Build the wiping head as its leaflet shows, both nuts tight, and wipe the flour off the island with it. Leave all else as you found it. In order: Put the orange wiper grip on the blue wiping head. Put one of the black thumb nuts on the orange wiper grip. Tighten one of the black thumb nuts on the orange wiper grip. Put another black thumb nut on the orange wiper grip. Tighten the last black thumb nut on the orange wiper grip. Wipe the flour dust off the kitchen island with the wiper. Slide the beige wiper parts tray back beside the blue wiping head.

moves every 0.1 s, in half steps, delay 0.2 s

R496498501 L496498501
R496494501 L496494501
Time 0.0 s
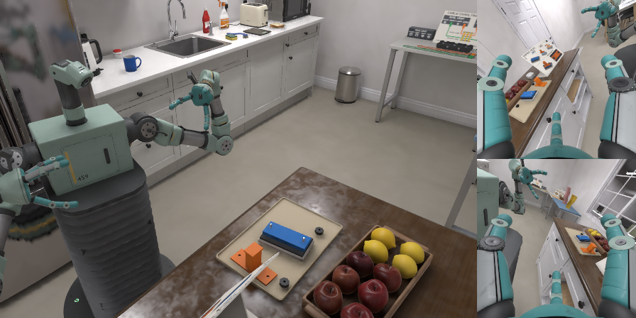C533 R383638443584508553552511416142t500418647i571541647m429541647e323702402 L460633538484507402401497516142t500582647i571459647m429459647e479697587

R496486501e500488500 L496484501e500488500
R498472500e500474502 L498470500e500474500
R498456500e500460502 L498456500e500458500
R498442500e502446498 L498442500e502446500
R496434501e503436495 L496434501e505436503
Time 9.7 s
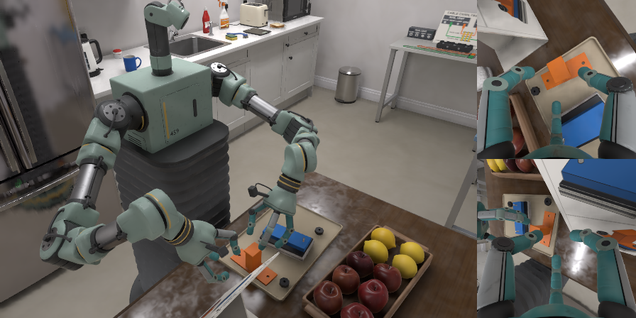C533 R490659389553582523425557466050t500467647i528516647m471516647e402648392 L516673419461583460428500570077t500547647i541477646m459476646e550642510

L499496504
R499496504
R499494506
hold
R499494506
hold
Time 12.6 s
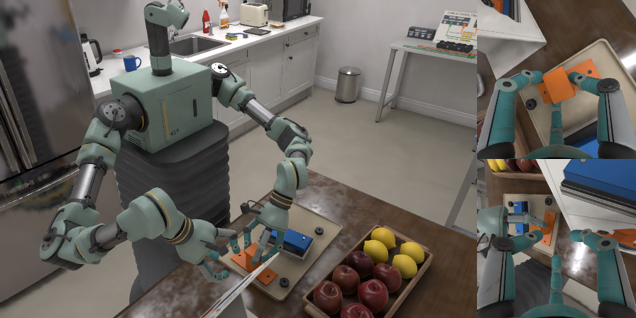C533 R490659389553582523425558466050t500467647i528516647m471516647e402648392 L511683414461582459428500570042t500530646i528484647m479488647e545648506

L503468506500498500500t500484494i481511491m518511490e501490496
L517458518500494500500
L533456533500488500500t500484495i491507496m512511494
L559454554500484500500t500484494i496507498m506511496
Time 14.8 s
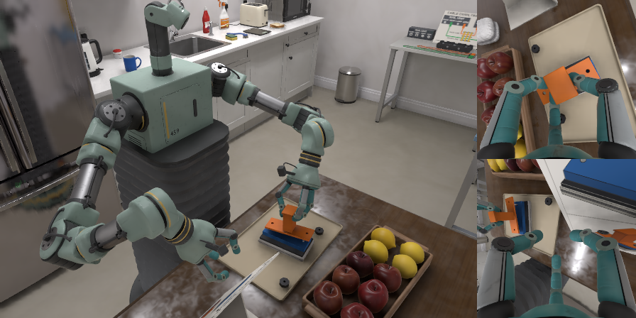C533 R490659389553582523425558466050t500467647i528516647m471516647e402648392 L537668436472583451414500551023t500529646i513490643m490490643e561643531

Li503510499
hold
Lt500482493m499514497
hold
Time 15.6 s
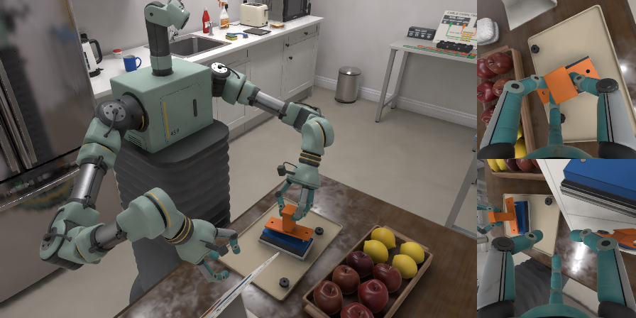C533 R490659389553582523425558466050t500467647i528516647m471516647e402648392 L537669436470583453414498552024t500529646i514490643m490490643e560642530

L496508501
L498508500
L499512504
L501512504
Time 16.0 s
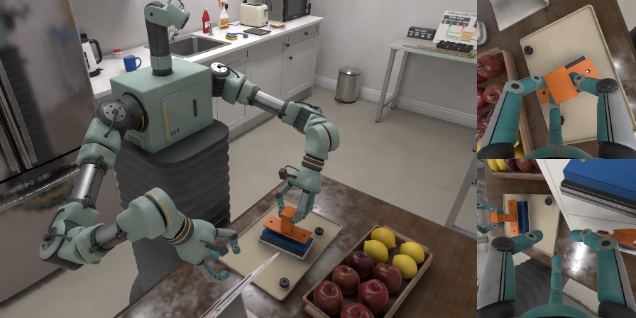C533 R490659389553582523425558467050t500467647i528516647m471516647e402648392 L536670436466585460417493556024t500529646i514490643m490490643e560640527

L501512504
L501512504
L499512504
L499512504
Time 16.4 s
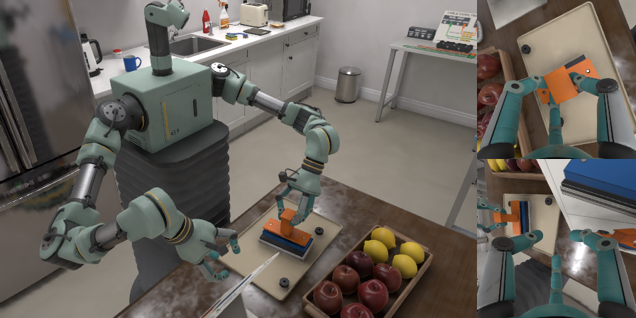C533 R490659389553582523425558466050t500467647i528516647m471516647e402648392 L536673436466585460417492556024t500529646i514490643m490490643e560641527

L499508504
hold
hold
L497502505500488500500
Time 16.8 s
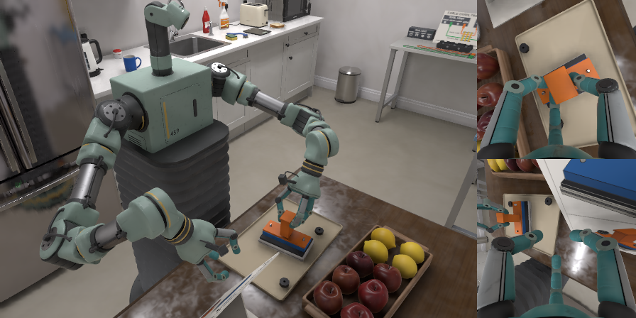C533 R490659389553582523425558466050t500467647i528516647m471516647e402648392 L536674436466585460417493556024t500529646i514491643m490490643e559642527

L495502505500474500500
L493502505500456500500
L491500505500446500500e492532511
L489500506500438500500
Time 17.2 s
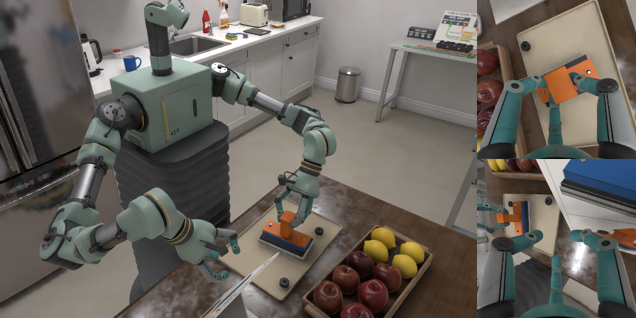C533 R490659389553582523425558466050t500467647i528516647m471516647e402648392 L536674436470585457412493546024t500529646i515491643m491490643e559644529

L486500504500434500500
L486500504500432500500t500481492i499508498m496515497
L488500504500432500500
L489500506500432500500e500488488
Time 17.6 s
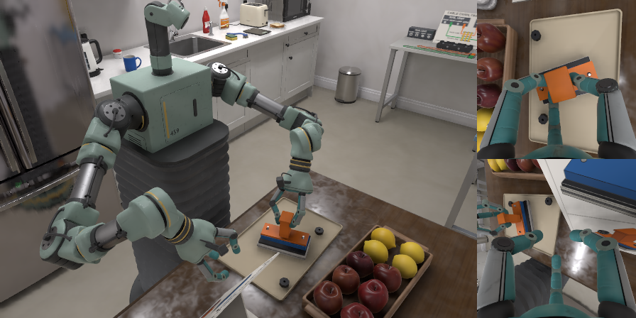C533 R490659389553582523425558466050t500467647i528516647m471516647e402648392 L535674436486585449401492514024t500528646i517492644m492489643e558648531

L488498504498432500500e505470483
L488498504500432500500e510452476
L488498504500434500500e507446465
L488498504500434500500e501442455
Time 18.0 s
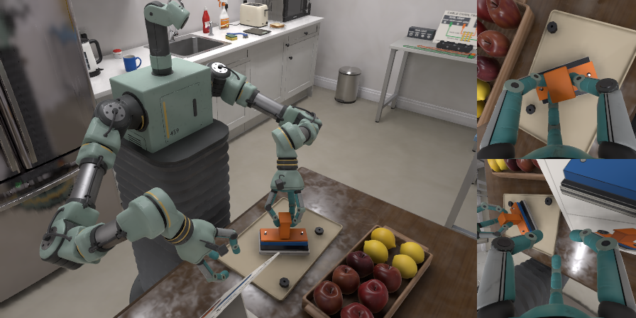C533 R490659389553582523425558467050t500467647i528516647m471516647e402648392 L534675437503585447402492482024t500528646i517492644m492488643e558646529

L488498504500436500500e498434450
L490498504500440500500t500482493i498508497m495516498e496430450
L493500505500450500500e493434453
L495498505500466500500e493456467
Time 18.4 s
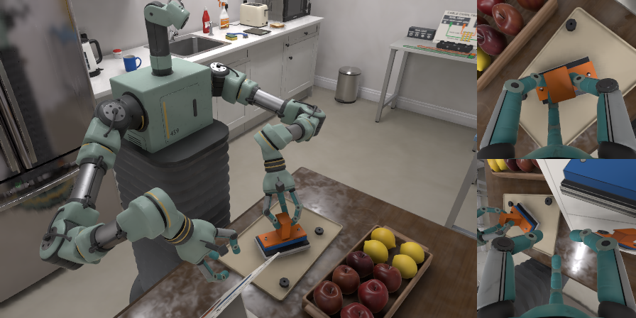C533 R490659389553582523425558467050t500467647i528516647m471516647e402648392 L532675437523585453416492446024t500528646i517492644m492488643e559634521

hold
hold
hold
hold
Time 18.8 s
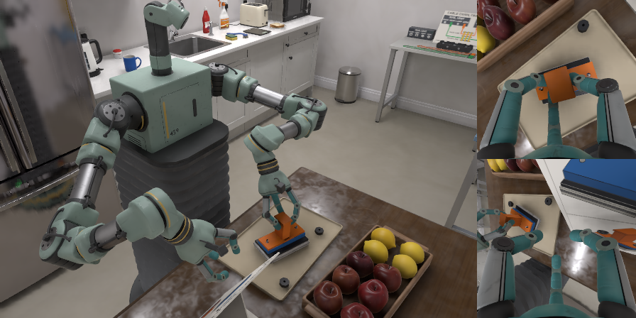C533 R490659389553582523425558467050t500467647i528516647m471516647e402648392 L532674437529585456425492435024t500528646i517492644m492488643e559629518

hold
R510504513499506506500 L500500502t500491497i498504499m498507499e499492496
R524512523500512512500 L498500500t500501500i500501500m499500500e499488494
R545522540499522520500 Lt500502500i501499500m498499500e499482492
R561532551498530529500 L498498500t500503500i503499500m497499500
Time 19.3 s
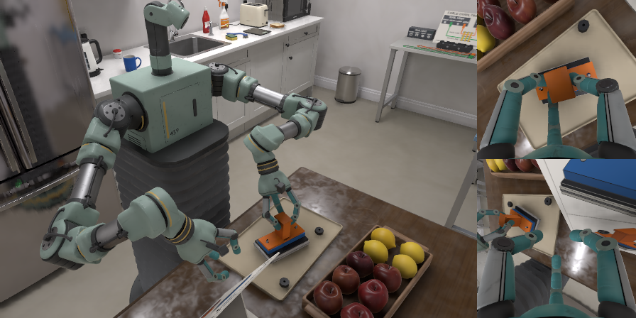C533 R491660390552583522424556467050t500467647i528516647m471516647e402648392 L532675437529585456425492434025t500528646i517491644m493488643e559628517

R574538557497536535500 L496498499t500503500i504498500m495499501e499482492
R579540554496538537500e611474501 L494494501t500508500i510495501m485495502e499482492
R575538543495538535500e608462502 L491482507t500511501i516490502m474490503e501466494
R572536533495534533500e602456504 L488470516t500507501i513492502m470491502e504454497
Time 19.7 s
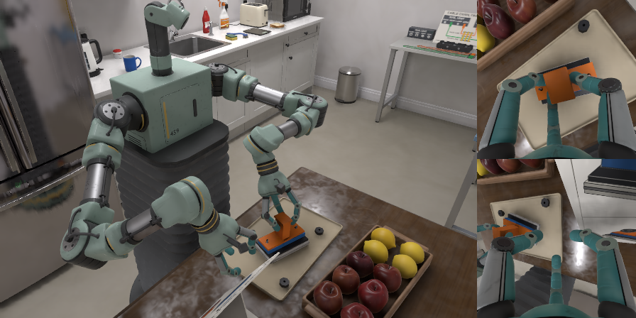C533 R502667398539591513410540483050t500467647i528516647m471516647e418647392 L532675437530585457425492434035t500533646i521489644m488484644e559624516

R578540522497536535500e613448511 L489462522m474492500e505444503
R589544514498538537500e629436521 L494462525500500502500m492500500e508444511
R598546503496538537500e639432533 L499472522500498512500m502503501e512462522
R595544497495538535500e639434545 L504482516497498523500m506504501e517490534
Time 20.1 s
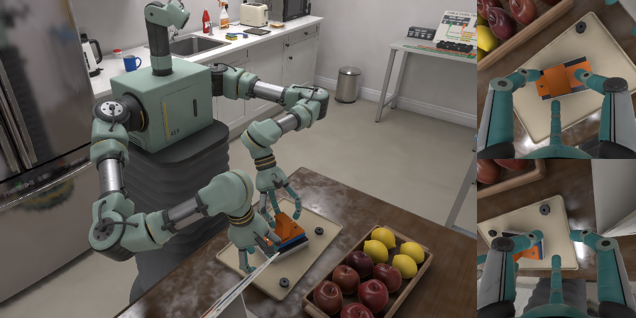C533 R514674401521598506402521502050t500467647i528516647m471516647e436639393 L530670439530585456425492434068t500540647i533481646m459476646e559616517

R576536496494532529500e619448548 L512490512498496537500m505503501e522524551
R552530496495524523500e590466545 L516496512497496547500
R528526498496516515500e558486534 L520498511496494553500i501499501
R510526500499510508500e534498521 L522502511495494557500
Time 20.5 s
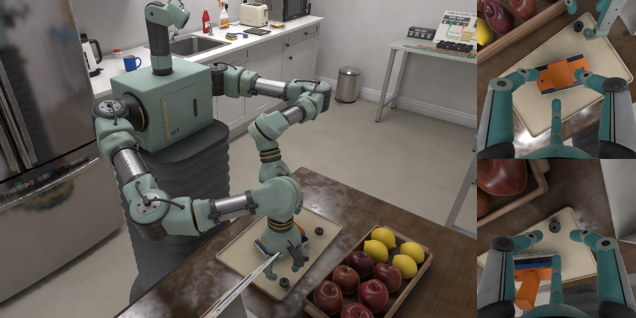C533 R528681400504600501402503521050t500467647i528516647m471516647e455630400 L531668441516588456429479433063t500540647i534481646m465480647e563616523

R502518502 L524504508495494557500
L524506508495494557500
L519506507496496551500
L515508506497496545500
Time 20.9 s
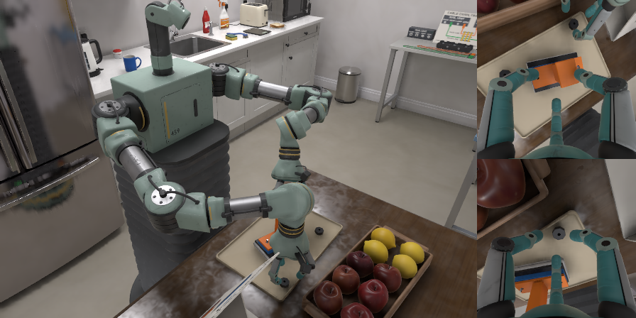C533 R529684400500600500403500525050t500467647i528516647m471516647e459629402 L534669442489588454442457431064t500540647i535480647m466480647e565627534

L509508505497498533500
L503510504497498523500
R496498501 L498508502
hold
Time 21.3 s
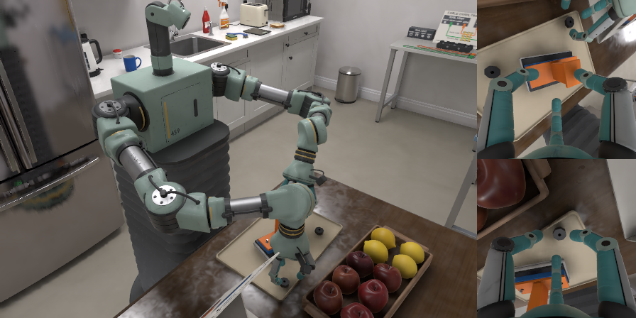C533 R529685400500600500403500525050t500467647i528516647m471516647e459629402 L536671443471583452454444431064t500540647i535480647m466480647e565633539

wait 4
R496496501
L496498499
hold
R496498501
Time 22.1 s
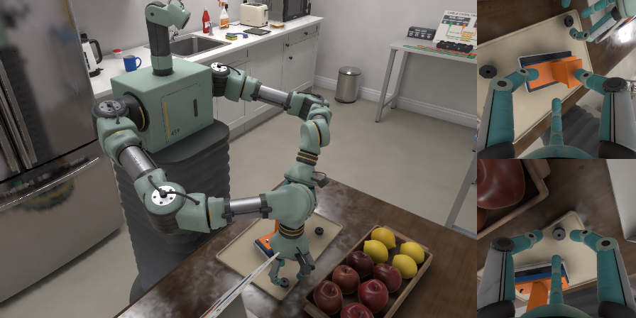C533 R529685400500600500403500525050t500467647i528516647m471516647e458629402 L536672443469582452455443431064t500540647i535480647m466480647e565635540

hold
hold
hold
R495512497498502500500t500504500i496498500m504498500
R495526493t500505500i495497500m505497500
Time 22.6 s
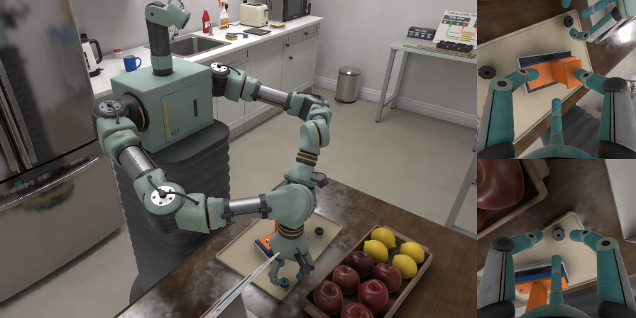C533 R529685400500600500403500525050t500467647i528516647m471516647e458629402 L536672443469582452455443431064t500540647i535480647m466480647e565635539

R495538493t500505500
R497538496t500505500i495497500m505497500
R496528501t500505500i495497500m505497500
Rt500505500i495497500m505497500
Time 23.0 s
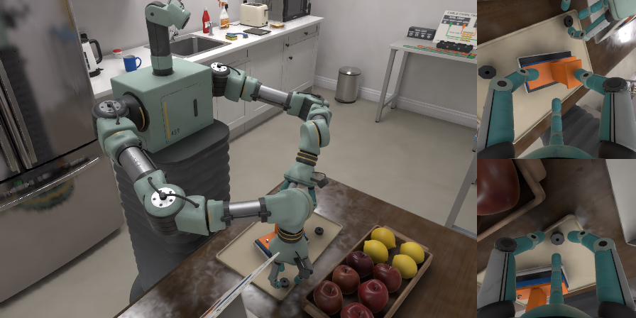C533 R529689399500600500403500526040t500472647i524514647m475514647e458632403 L536672443469582452455443431064t500540647i535480647m466480647e565635539

Rt500505500i495497500m505497500
Rt500505500i495497500m505497500
Rt500501500i495497500m505497500
R496500501t500502499i498499499m502499499
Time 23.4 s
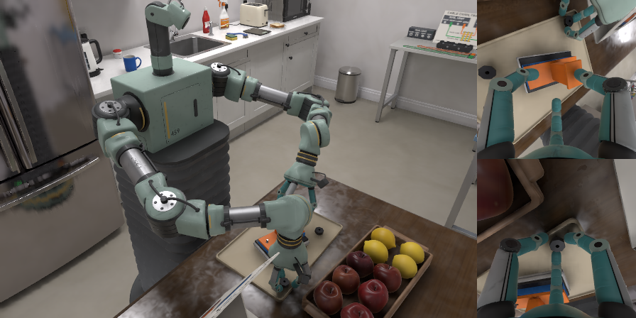C533 R529692399500600500403500526030t500476647i519511647m480511647e458633403 L536672443469582452455443431064t500540647i535480647m466480647e565635539

Rt500506498i494497497m506497497
R496498501t500511495i489494493m511494493
R496486503t500517493i483490490m517490490
R495474507500504500500t500517492
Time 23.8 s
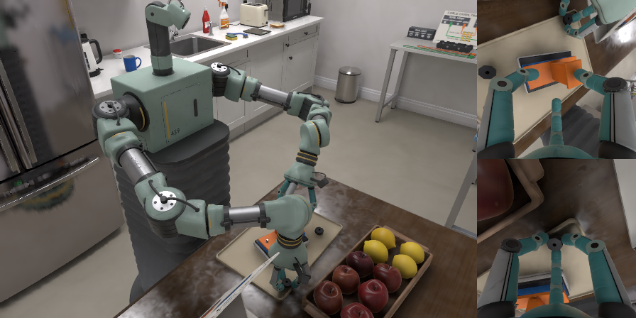C533 R529692398500600499403500526023t500477647i515509646m484509646e458633403 L536672443469582452455443431064t500540647i535480647m466480647e565635539

R488460526500508500500m515492492
R481454549500512500500
R474448579500516500500t500512494i488492493m512492493e490478489
R467446602500520500500t500510496i491493495m510494495e495476491
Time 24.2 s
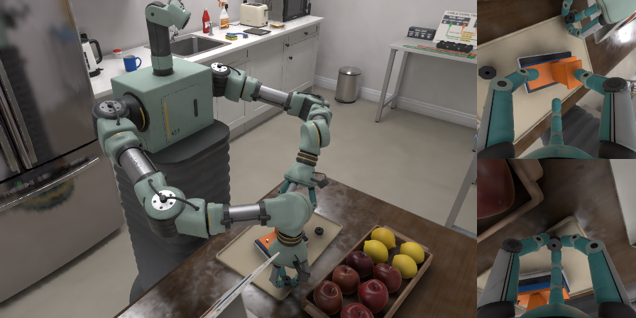C533 R528688400500600500404500528019t500479646i513508645m486508645e457631401 L536672443469582452455443431064t500540647i535480647m466480647e565635539

R463444613500522500500e497482494
R463446615500522500500i490492494m511493494
R466454596502520502500t500513495i488491493m513492493
R473468575502516502500t500514494i486490492m514491492
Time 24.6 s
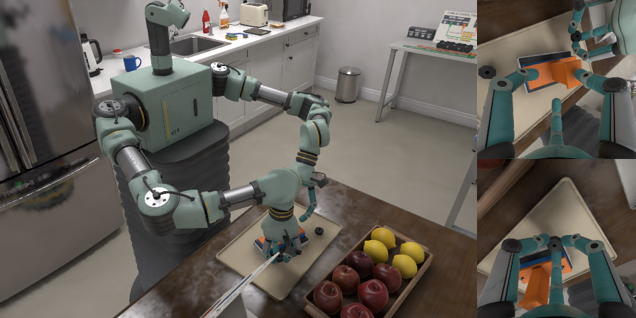C533 R523680416500600499408501538020t500479646i513508645m486509645e455628400 L536672443469582452455443431064t500540647i535480647m466480647e565635539

R483492547502512502500t500515493i485490491m515490491
R490512526
R496516511500504500500t500510496i491493495m509493495
R496510503500502500500
